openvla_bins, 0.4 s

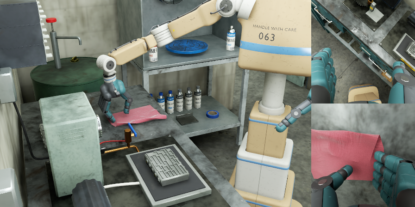R -189 42 1762, 15 87 48, -92 30 -25, 56, tips 0 -42 181, 43 39 184, 14 39 184, -14 39 184, -43 39 184. L 492 106 1106, -39 92 0, -87 -37 33, 156, tips 0 97 180, 43 -93 183, 14 -93 183, -14 -93 183, -43 -93 183. Camera 837, -2 -90 -44

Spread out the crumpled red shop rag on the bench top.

133 107 122 128 150 139 93 128 128 128 128 128 128 128 128 128 128 128 128 128 128 128 127 128 128 128 128 128 255 128 128 128 128 128 128 128 128 128 128 128 128 128 128 128
